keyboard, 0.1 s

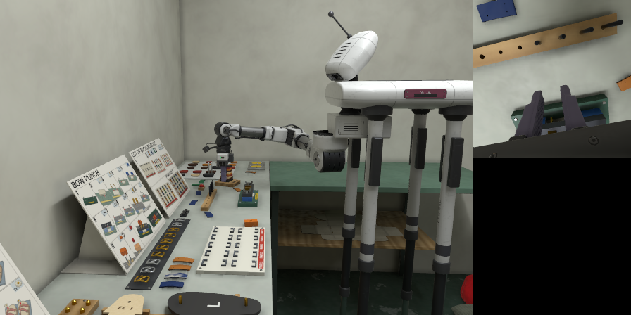R -61 416 1709, 0 100 -1, 8 0 100, 24. Base. Camera 516, 0 18 98, 100 1 0

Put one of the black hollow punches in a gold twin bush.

> a16 s1
